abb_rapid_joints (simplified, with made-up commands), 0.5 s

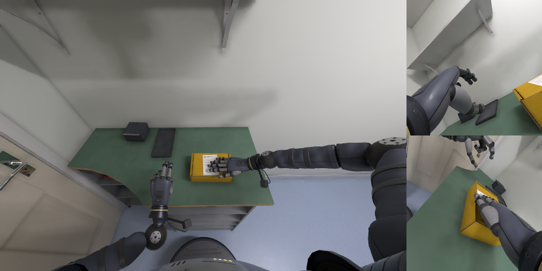R joints 78 50 -126 97 -13 16 72, 446 -144 874, 5 22 -97, 21 95 23, 33, tips 55 104 75, 27 146 94, 4 157 97, -18 148 94, -41 125 83. L joints -3 40 -62 117 88 66 -74, 417 127 987, 90 -3 -43, -43 1 -91, 60, tips 15 -9 124, 24 -84 125, 6 -84 126, -10 -40 66, -22 -39 59. Torso joints 811. Base. Head -2 47. Camera 129 -3 1522, 68 -3 -73, -4 -100 0
T_ROB_R: MoveAbsJ [78.3,49.5,-125.8,96.7,-13.3,16.3,72.3], v10, fine, tool0;
T_ROB_R: g_MoveTo 32.8;
T_ROB_R: Set_thumb [55.2,103.6,74.7];
T_ROB_R: Set_index [26.7,145.7,94.5];
T_ROB_R: Set_middle [3.9,157.1,97.1];
T_ROB_R: Set_ring [-18.1,147.5,94.5];
T_ROB_R: Set_little [-40.5,124.9,82.9];
T_ROB_L: MoveAbsJ [-3.0,39.6,-61.6,117.4,87.6,66.4,-73.9], v10, fine, tool0;
T_ROB_L: g_MoveTo 60.5;
T_ROB_L: Set_thumb [14.5,-8.6,124.4];
T_ROB_L: Set_index [23.9,-84.3,125.5];
T_ROB_L: Set_middle [6.2,-83.7,125.7];
T_ROB_L: Set_ring [-10.2,-40.4,66.1];
T_ROB_L: Set_little [-21.9,-39.1,59.2];
Set_torso [811.3];
Set_base [0.0,0.0,0.0];
Set_head [-2.3,47.1];

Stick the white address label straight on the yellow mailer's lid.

T_ROB_R: MoveAbsJ [82.8,49.2,-129.8,99.7,-13.8,14.3,75.0], v40, fine, tool0;
T_ROB_R: g_MoveTo 28.3;
T_ROB_R: Set_index [27.0,143.8,96.4];
T_ROB_R: Set_middle [5.0,149.5,105.9];
T_ROB_R: Set_ring [-17.0,142.2,100.3];
T_ROB_R: Set_little [-40.6,125.0,82.9];
T_ROB_L: MoveAbsJ [-3.0,39.6,-61.7,117.5,87.6,66.4,-73.9], v10, fine, tool0;
T_ROB_L: Set_thumb [14.8,-8.3,124.3];
T_ROB_L: Set_index [23.9,-84.0,125.4];
T_ROB_L: Set_middle [6.2,-83.8,125.7];
T_ROB_L: Set_ring [-10.3,-40.2,65.6];
T_ROB_L: Set_little [-21.6,-39.0,59.2];
